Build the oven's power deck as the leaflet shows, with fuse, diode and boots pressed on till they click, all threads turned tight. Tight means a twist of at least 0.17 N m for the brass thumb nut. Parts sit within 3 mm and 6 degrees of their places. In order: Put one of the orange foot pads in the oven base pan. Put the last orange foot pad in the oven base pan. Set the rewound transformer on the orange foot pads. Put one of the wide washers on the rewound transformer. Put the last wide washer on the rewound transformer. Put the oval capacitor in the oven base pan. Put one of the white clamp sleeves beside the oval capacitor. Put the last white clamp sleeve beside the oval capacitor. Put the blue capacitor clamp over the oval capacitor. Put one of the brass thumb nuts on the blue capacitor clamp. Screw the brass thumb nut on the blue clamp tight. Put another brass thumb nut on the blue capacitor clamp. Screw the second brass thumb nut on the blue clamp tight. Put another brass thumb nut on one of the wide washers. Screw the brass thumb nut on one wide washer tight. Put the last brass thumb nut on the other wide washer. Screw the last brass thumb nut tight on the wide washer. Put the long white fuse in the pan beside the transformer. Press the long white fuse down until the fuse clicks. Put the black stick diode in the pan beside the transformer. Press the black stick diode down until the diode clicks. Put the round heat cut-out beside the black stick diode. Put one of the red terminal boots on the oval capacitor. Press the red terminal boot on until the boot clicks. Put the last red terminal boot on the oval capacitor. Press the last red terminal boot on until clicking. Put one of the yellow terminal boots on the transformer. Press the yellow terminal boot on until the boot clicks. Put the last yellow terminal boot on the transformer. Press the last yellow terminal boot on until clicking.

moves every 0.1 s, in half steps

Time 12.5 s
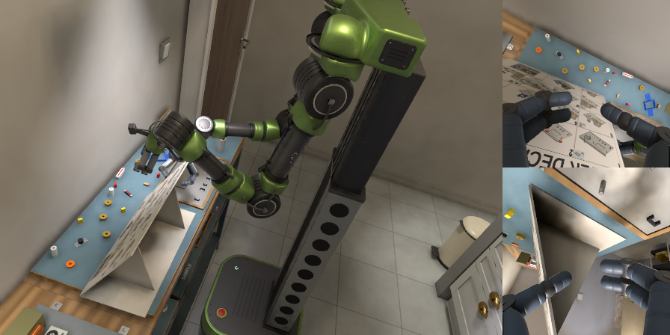C538 R481731485505568427591527531033t500474629i512525631m488525631e579689551 L456683454459591510493485599034t500526629i512475630m488475630e547688443

R494498468
R496498474t500499501
R500500486
R504500500
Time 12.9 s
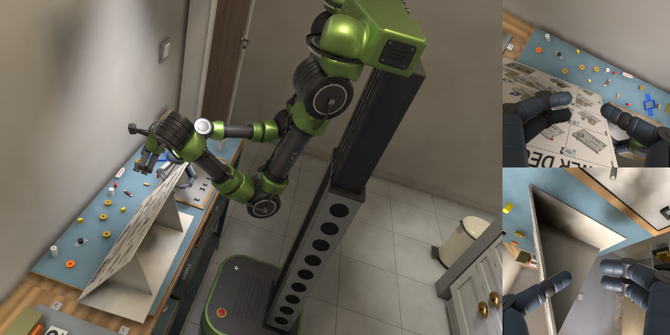C538 R480731481505568427591527531034t500474630i512525631m488525631e577689550 L456683454459591510493485599034t500526629i512475630m488475630e547688443

R508500518
R510498530
R508498530
Rt500501500
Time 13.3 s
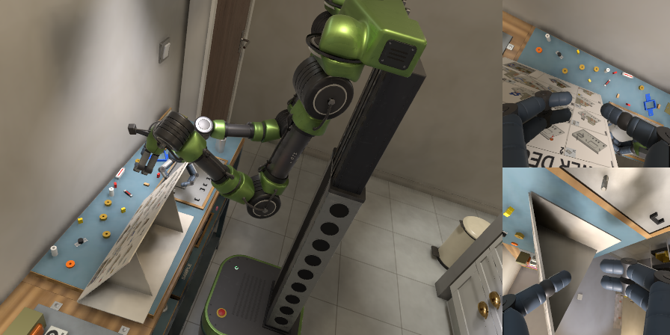C538 R481731485505568427591527532034t500473630i512525631m488525631e578689550 L456683454459591510493485599034t500526629i512475630m488475630e547688443

hold
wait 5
R502498502
hold
hold
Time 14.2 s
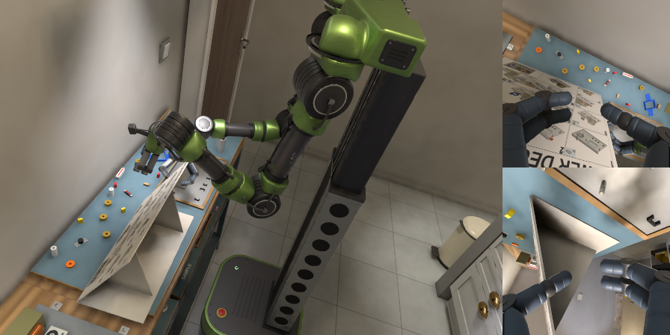C538 R481731486505568427591527532033t500474630i512525631m488525631e578689551 L456683454459591510493485599034t500526629i512475630m488475630e547688443

R504500516t500503499i500499500m500499500 Lt500498500i500501500m500501500
R508502534502500502500t500507497i500495499m500495499 Lt500492496i500506498m500506498
R512504560508496504500t500504498i500498499m500498499 Lt500496498i500503499m500503499
R513506584514494508500t500499500i500499500m500499500 Lt500490495i500508497m500508497
